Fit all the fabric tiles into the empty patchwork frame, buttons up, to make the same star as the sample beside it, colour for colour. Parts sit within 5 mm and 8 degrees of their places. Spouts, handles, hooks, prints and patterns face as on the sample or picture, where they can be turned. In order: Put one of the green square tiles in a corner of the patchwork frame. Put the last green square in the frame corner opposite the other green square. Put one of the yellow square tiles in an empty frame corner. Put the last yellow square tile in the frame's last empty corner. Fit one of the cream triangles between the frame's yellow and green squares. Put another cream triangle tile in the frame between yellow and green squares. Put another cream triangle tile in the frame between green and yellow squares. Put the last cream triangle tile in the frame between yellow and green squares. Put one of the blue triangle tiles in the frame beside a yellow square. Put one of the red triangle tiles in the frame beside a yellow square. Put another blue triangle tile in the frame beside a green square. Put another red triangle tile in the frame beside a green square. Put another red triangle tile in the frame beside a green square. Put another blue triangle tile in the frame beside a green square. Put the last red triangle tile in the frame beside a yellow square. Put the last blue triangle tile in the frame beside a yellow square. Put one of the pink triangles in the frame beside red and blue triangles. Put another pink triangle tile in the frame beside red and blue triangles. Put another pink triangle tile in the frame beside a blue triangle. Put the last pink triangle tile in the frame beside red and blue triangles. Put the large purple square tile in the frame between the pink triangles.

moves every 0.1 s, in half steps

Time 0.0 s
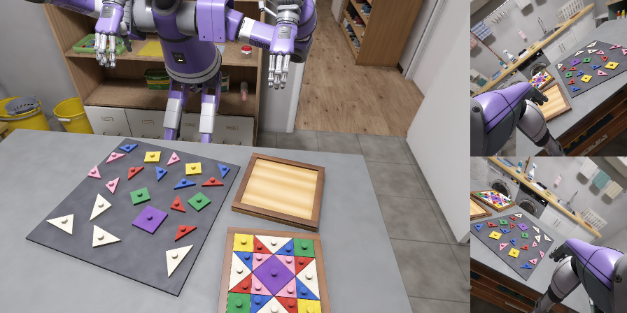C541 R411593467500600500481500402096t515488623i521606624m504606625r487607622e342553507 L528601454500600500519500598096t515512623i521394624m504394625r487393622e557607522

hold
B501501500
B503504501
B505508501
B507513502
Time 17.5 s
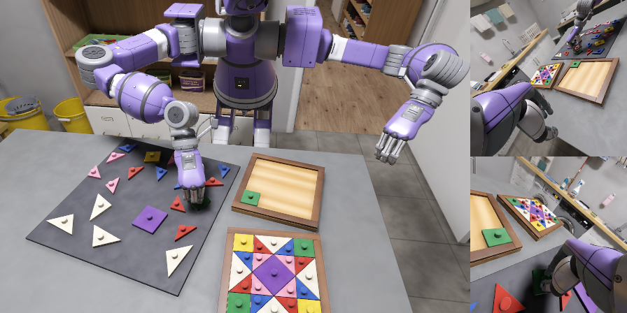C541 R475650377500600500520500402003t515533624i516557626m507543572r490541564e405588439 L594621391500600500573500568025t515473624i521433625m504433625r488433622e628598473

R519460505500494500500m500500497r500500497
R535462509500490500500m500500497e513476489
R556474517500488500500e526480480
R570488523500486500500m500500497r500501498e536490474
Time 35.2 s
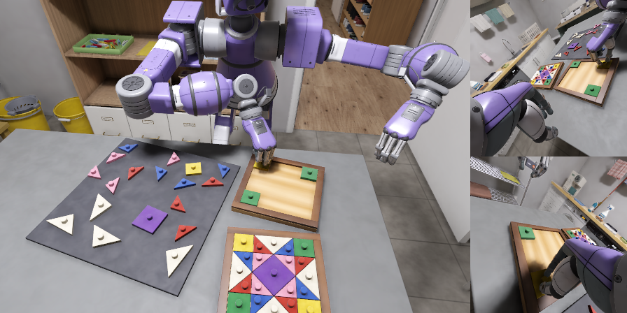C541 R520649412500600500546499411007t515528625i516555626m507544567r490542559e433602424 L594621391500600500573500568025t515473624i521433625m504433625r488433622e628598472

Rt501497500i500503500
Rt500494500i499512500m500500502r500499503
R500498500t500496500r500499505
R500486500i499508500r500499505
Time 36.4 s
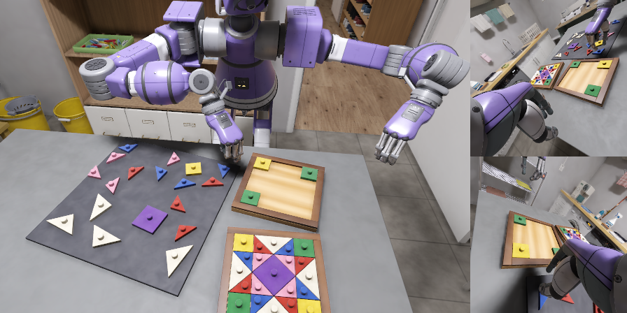C541 R493642410500600500562500422014t515526625i515567626m506543572r490540565e406597438 L594621390500600500573500568025t515473624i521433625m504433625r488433622e628598473

R398500495500482500500m500500502
R406502496500484500500
R417506494499484502500
R433512495499484502500
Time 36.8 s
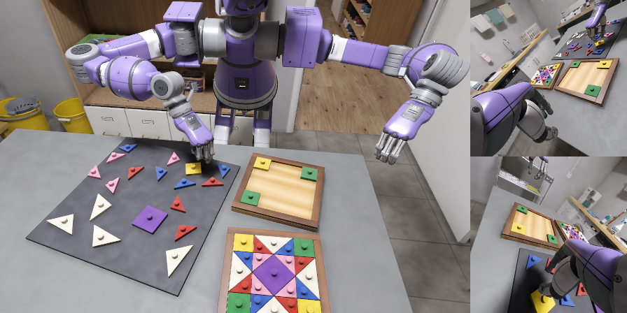C541 R474643409500600499572499430014t515526625i515567626m506543574r490540565e389595457 L594621391500600500573500568025t515473624i521433625m504433625r488433622e628598472

R449518497502486501500
R468518498502490501500
R484516500500494500500
R494510500
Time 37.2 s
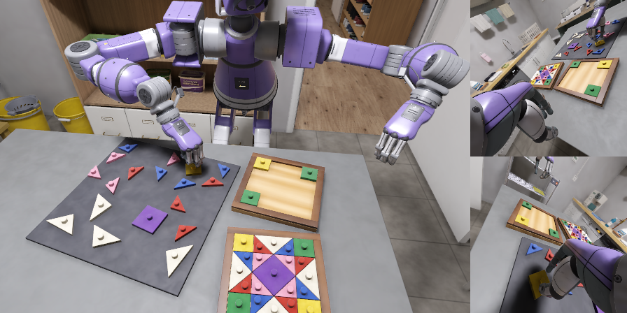C541 R468647409501600500576499435014t515526625i515567626m506543574r490540565e386595464 L594621391500600500573500568025t515473624i521433625m504433625r488433622e628598472

hold
hold
R500510500t500503500i500497500
R500520500t500506500i500495500
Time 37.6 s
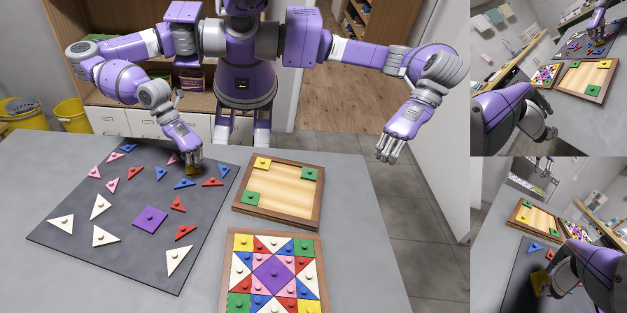C541 R467648409500600500576499435012t516528625i515566626m506543574r490540565e385596464 L594621391500600500573500568025t515473624i521433625m504433625r488433622e628598472

R500520500i500495500
R500514500t499505500i500494500
Rt499505500i500494500
Rt500505500i501494500
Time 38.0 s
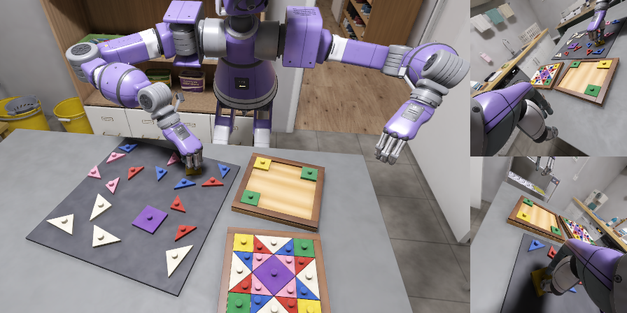C541 R467651409501600500576499435004t515533625i515560626m506543574r490540565e386597464 L594621391500600500573500568025t515473624i521433625m504433625r488433622e628598472

Rt500506500i500498500
Rt500504498i501495498
Rt500507497i501492497m500500497r500500498
R500502500r500500497
R502486501i501491498m500500497
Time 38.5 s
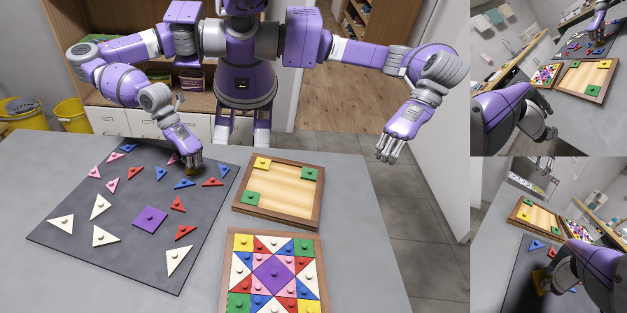C541 R467651409501600500576499435002t515534624i516559626m506544573r490540565e386597464 L594621391500600500573500568025t515473624i521433625m504433625r488433622e628598472

R504470499t501507498i501492498m500500497r500500497e502482494
R517460490499504502500
R534462482500510500500m500500497r500501497
R553476471500512500500
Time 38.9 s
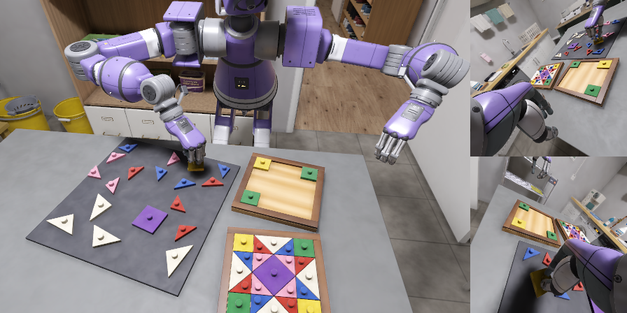C541 R471643407500600500574500432002t515534624i516558626m506544569r490541561e388594460 L594621391500600500573500568025t515473624i521433625m504433625r488433622e628598473

R568490462500512500500m500500497
R580496457500512500500
R584500456500514500500e571500420
R589500453500514500500e576498423
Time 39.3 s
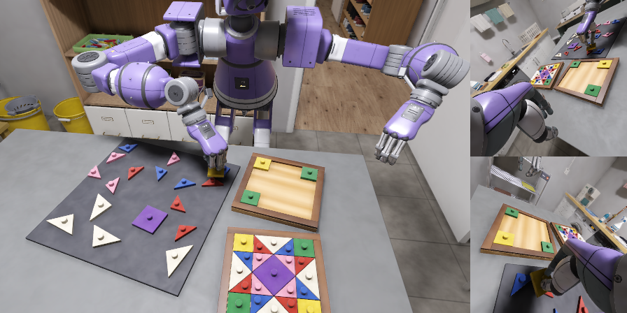C541 R486642399500600500568500427002t515534624i516558626m507544566r490541559e401594442 L594621390500600500573500568025t515473624i521433625m504433625r488433622e628598472

R591500452498514499500e583500429
R590500451498512499500
R587498453498512499500
R589500453498514499500
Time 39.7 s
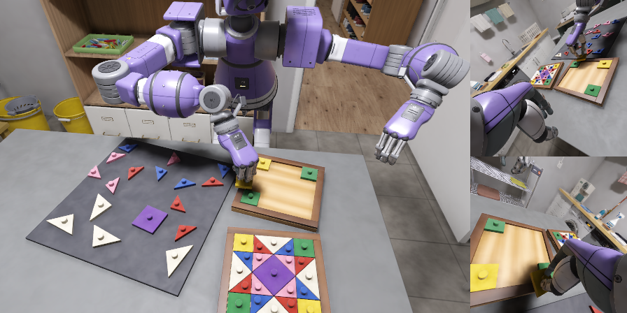C541 R505642389500600500560500420002t515534624i516558626m507544566r490541559e421595428 L594621391500600500573500568025t515473624i521433625m504433625r488433622e628598472

R589500453498514499500
R589500453500512500500e600494467
R587500453498512499500e600492475
R585498454498514499500e602496482
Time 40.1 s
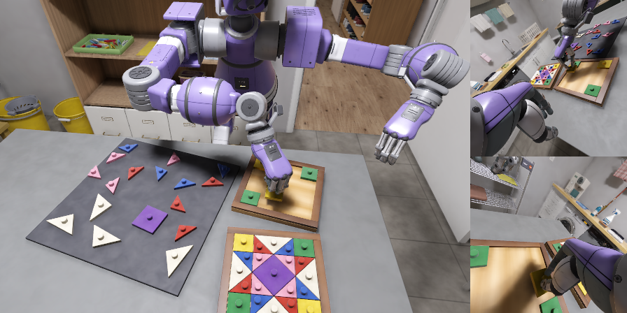C541 R528642377500600500550500414002t515534624i516558626m507544566r490541559e443594421 L594621391500600500573500568025t515473624i521433625m504433625r488433622e628598472

R572500461498514499500e589500491
R556504469498512499500e569502498
R542510476498510499500e556504500
R525516484498506499500
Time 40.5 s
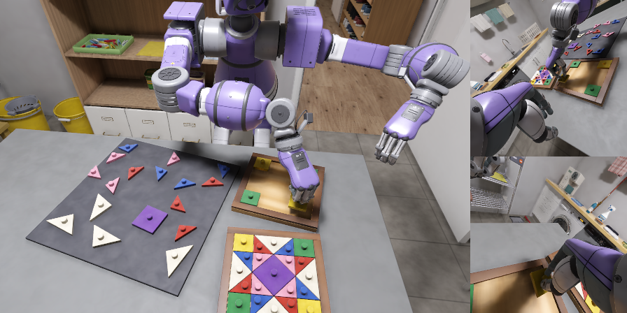C541 R541643371500600500542500409002t515534624i516558626m507544566r490541559e460595420 L594621391500600500573500568025t515473624i521433625m504433625r488433622e628598472

R513516491498504499500
R503508497
hold
hold
